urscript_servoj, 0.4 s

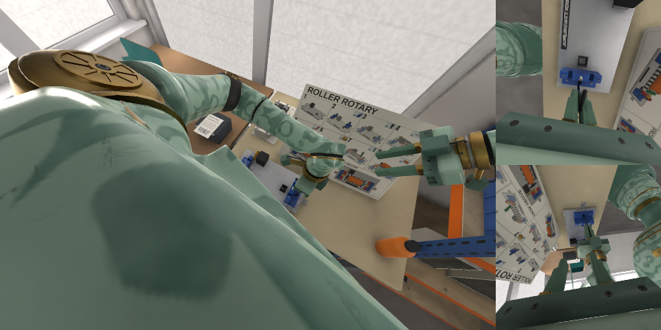R joints 63 18 -59 77 -117 107 78, 447 -3 288, -33 57 -75, -87 -50 0, 41. L joints 55 30 -88 107 -156 101 151, 340 94 103, -1 -1 -100, 97 24 -1, 4. Torso joints 495. Base. Head 50 62. Camera 66 49 663, 30 36 -88, 77 -64 0
servoj([1.1081, 0.3175, -1.0235, 1.3524, -2.0454, 1.8723, 1.3663]) # right
rq_move(161) # right
servoj([0.9647, 0.5149, -1.5321, 1.8682, -2.7212, 1.7660, 2.6351]) # left
rq_move(245) # left
set_torso([0.495])
set_base([0.000, 0.000, 0.0000])
set_head([0.8761, 1.0816])

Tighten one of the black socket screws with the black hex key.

servoj([0.9450, 0.5162, -1.5165, 1.8581, -2.7345, 1.7684, 2.6852]) # left
rq_move(255) # left
